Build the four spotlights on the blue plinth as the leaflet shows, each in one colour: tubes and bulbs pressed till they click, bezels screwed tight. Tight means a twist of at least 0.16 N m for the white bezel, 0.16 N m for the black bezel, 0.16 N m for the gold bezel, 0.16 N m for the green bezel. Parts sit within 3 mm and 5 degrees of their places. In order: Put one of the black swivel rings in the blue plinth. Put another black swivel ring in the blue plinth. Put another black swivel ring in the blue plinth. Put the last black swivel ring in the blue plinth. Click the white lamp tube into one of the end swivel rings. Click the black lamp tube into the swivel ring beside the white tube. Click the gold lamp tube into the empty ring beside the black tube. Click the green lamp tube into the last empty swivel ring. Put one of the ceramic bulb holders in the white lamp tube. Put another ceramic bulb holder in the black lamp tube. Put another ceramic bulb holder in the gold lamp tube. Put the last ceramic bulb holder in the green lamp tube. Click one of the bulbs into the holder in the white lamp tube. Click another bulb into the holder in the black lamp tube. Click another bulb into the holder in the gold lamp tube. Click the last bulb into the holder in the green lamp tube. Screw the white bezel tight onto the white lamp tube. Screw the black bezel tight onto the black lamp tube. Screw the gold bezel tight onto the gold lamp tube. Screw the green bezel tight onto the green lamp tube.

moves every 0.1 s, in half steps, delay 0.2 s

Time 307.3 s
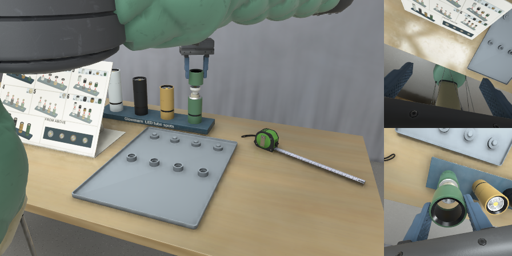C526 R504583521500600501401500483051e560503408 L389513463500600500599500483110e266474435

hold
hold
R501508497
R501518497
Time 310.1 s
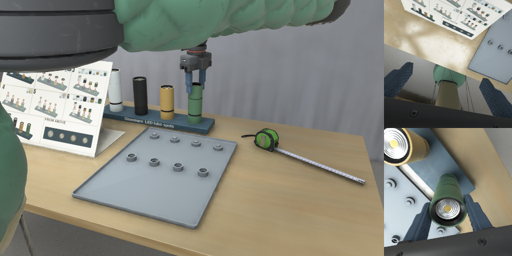C526 R503595521500600500578500562051e558508410 L389513463500600500598500483110e267474435

R499506498500604500500e484512513
R499506498501606502500
R499506498501608502500e483510516
R499506498500604500500
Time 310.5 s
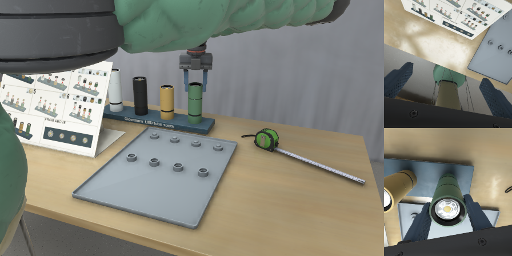C526 R503595521500600500599500486051e558508410 L388513463500600500599500483110e267474435

R499506498501604502500e486514513
R499506498501608502500
R499506498500606500500e484510513
R499506498501606502500
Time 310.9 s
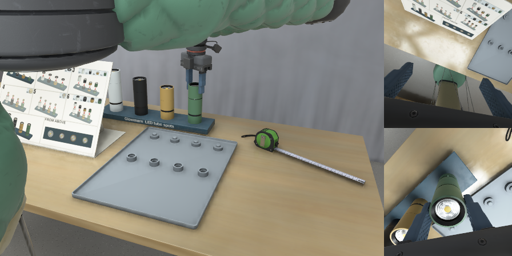C526 R503595521500600500559500419051e558508410 L388513463500600500599500483110e266474435

R499506498501606502500e486514513
R499506498500606500500
R499506498500606500500e484512513
R499506498501596502511
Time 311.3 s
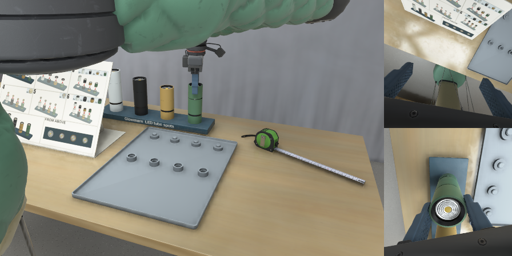C526 R503595521500600500482500402051e558507410 L388513463500600500599500483110e266474435

R499506498500562500500e485510511
hold
hold
R501498497503494501500
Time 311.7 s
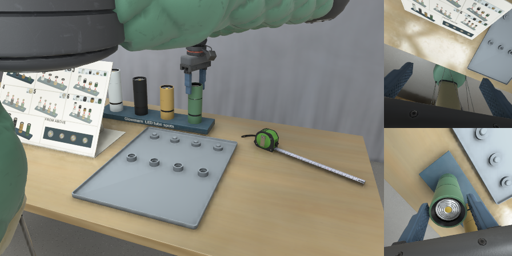C526 R503596521500600500432500427062e558507411 L388513463500600500599500483110e266474435

R500494496503458501500
R499494494500420500500e484508513
R498496496500404500500
R500496500500400500500
